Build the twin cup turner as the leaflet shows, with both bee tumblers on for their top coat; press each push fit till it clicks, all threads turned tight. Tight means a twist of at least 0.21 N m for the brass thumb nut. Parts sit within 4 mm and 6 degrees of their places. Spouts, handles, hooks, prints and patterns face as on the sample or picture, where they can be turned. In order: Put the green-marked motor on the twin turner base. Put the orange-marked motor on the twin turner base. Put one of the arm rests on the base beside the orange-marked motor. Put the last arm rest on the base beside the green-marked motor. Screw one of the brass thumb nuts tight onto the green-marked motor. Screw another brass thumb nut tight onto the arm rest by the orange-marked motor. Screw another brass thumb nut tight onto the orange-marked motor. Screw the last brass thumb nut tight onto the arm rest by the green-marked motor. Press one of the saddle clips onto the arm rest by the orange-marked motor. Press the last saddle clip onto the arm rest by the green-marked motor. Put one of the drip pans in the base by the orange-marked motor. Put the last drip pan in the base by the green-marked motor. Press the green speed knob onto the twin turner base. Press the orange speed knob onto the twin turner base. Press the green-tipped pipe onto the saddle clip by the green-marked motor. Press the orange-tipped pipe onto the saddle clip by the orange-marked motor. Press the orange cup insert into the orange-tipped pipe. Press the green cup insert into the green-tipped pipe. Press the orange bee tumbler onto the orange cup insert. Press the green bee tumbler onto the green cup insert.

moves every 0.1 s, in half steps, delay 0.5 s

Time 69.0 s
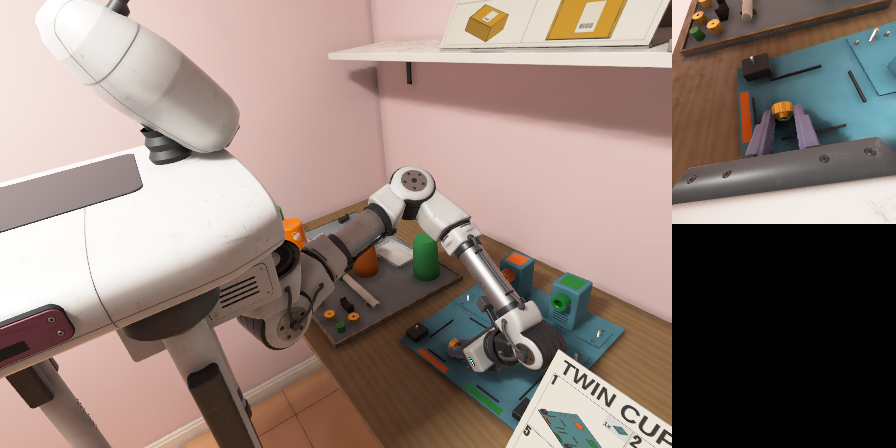C528 R543666405459564565584500554033e526581433

R510456482499500499500
R510452482485500490500
R506466490469500481500
R500486503456500474500e418474574
R494504510447498469500e391488593
R492506512441498464500e364504601
R492498512440500462500e346522598
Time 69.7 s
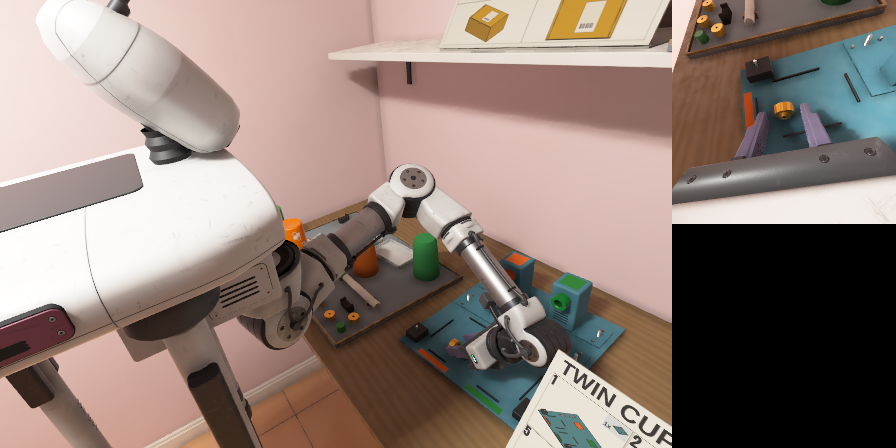C528 R544662403459565564584500554043e526579432

R494490510440500462500e334542587
R494484510440500462500e327566571
R495482512440500462500e323588554
R495482512440500462500e329606532
R492482512440498462500e339624509
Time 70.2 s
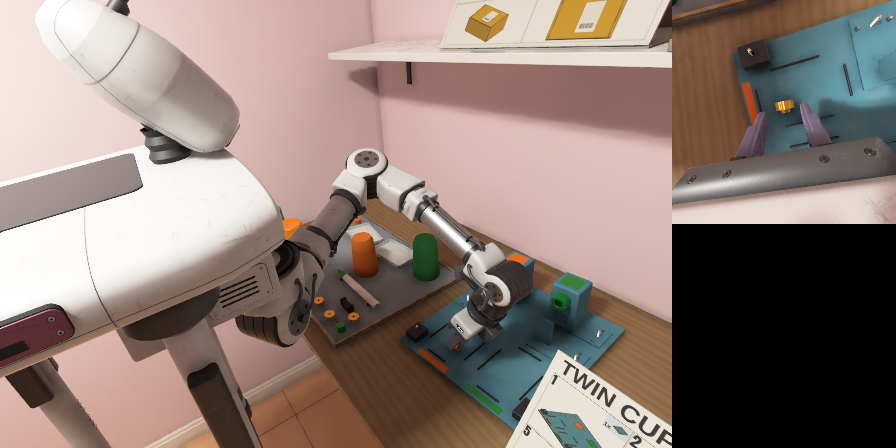C528 R544658404479593531584501554043e502574452

R491484513443498462500e353632487
R491490516456500471500
R490498515472500480500
R492504509487500491500
hold
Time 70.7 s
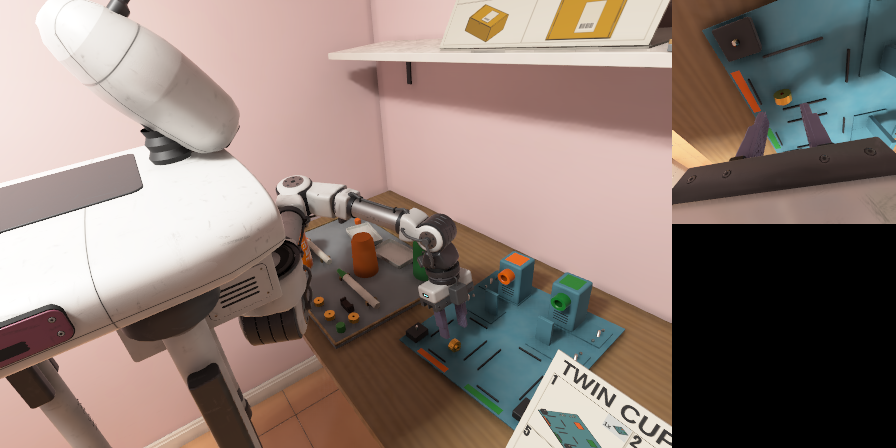C528 R542654407514596476585501553043e457593469

hold
R500500500
R500504500
R504522496
R506542490499502501500
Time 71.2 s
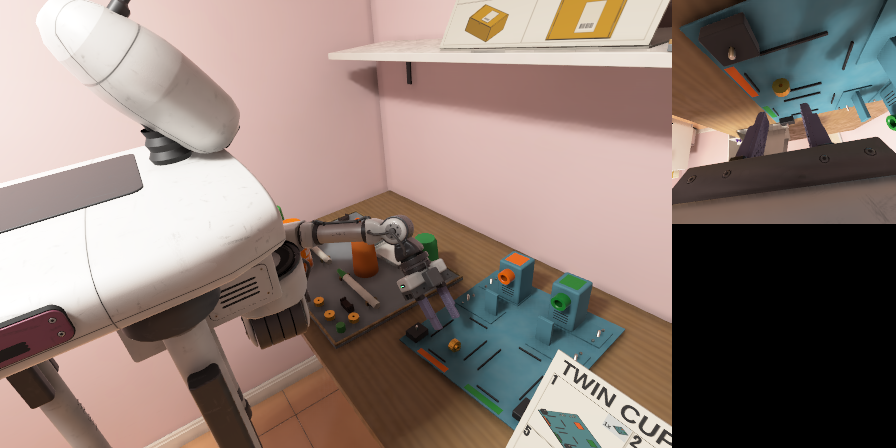C528 R540652410534577446584500554043e432617464

R509552487
R510552485e511518499
R508542488
R505528491
R504514496
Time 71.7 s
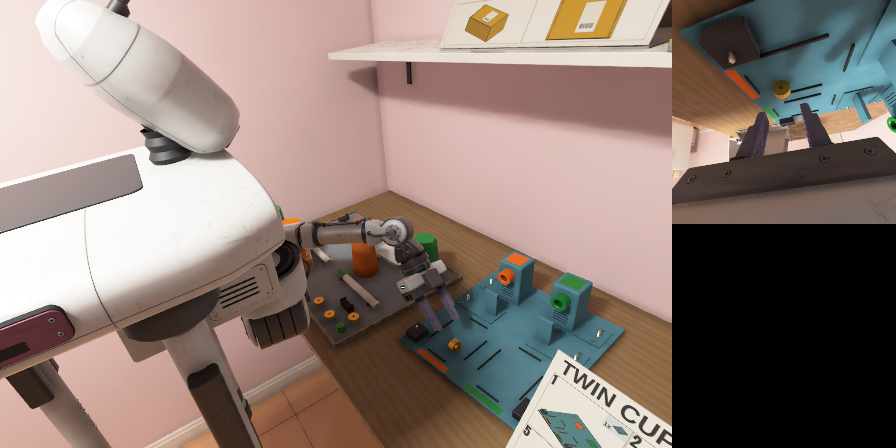C528 R540654410534577446584500554043e432618464

R501504499
hold
R499500501500500500460
R500500500500500500460
R500500500500500500460
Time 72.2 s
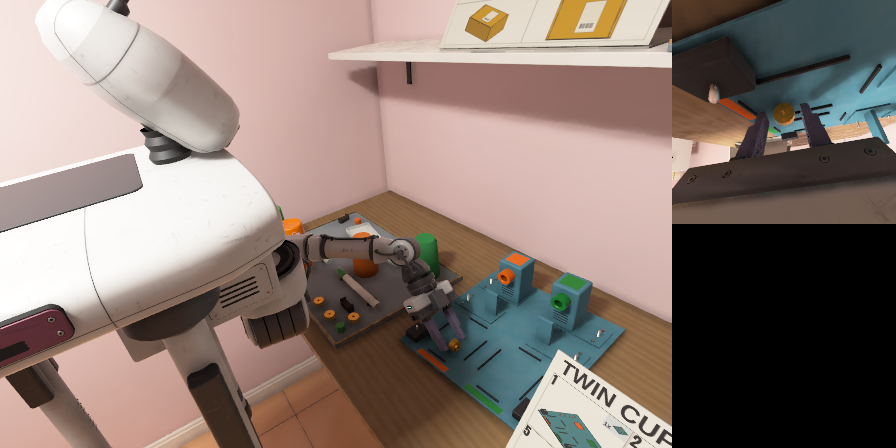C528 R542666407533577445585501553043e435624464

hold
hold
R500500500500500500470
hold
hold
hold
